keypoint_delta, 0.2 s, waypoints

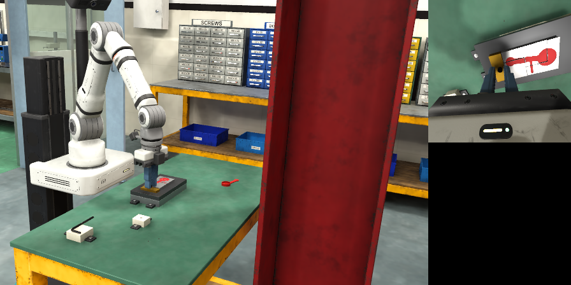R -183 512 1314, -1 100 0, 58 0 82, 16. Base. Camera 573, 1 27 96, 100 -5 0

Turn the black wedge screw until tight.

R500500501519500492482500505 B500500500
